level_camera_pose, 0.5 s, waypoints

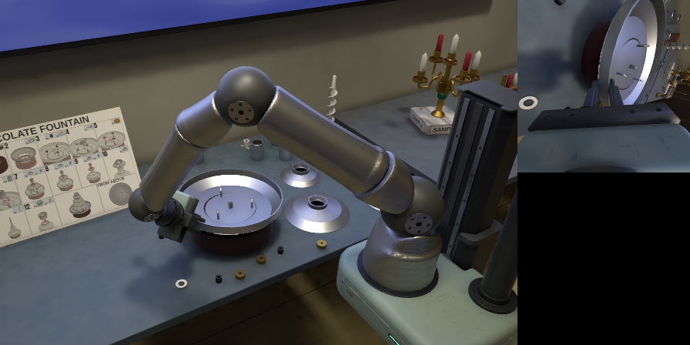R -149 764 935, 38 72 58, 36 -69 63, 17. Base. Camera 874, 0 54 84, 100 -1 0
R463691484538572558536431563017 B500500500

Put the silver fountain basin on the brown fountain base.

R463694483540568561534427559008
